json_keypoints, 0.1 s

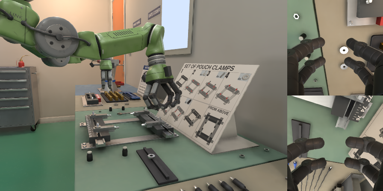R 535 -153 116, 9 -27 -96, 95 32 -1, 29, tips 18 -22 130, 18 23 131, -18 22 130, -18 -22 131. L 428 413 128, 0 -1 -100, 9 100 -1, 33, tips 18 25 147, 18 -24 147, -18 -24 146, -18 25 147. Base. Camera 261 -711 273, 33 93 -18, 94 -33 1
{"right": {"points": [524.4, -120.6, 230.7, 511.4, -161.1, 115.9, 558.1, -145.4, 115.6], "thumb": [18.4, -22.4, 130.1], "index": [18.4, 22.9, 130.9], "middle": [-18.4, 22.2, 130.3], "ring": [-18.4, -22.3, 130.9]}, "left": {"points": [428.4, 414.0, 248.1, 430.8, 439.8, 127.9, 426.0, 386.7, 128.3], "thumb": [18.4, 24.9, 146.6], "index": [18.4, -24.4, 146.6], "middle": [-18.4, -24.4, 146.4], "ring": [-18.4, 24.6, 146.6]}, "base": [0.0, 0.0, 0.000]}

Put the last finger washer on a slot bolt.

{"right": {"points": [493.7, -170.1, 204.4, 475.3, -209.7, 89.9, 523.6, -200.3, 89.5], "thumb": [18.4, -23.2, 130.2], "index": [18.4, 22.4, 130.8], "middle": [-18.4, 22.1, 130.2], "ring": [-18.4, -22.2, 130.9]}, "left": {"points": [428.1, 413.4, 248.5, 430.5, 439.7, 128.4, 425.7, 385.9, 128.6], "thumb": [18.4, 25.1, 146.6], "index": [18.4, -25.0, 146.9], "middle": [-18.4, -24.2, 147.1], "ring": [-18.4, 24.0, 146.6]}, "base": [-0.1, -0.1, 0.000]}
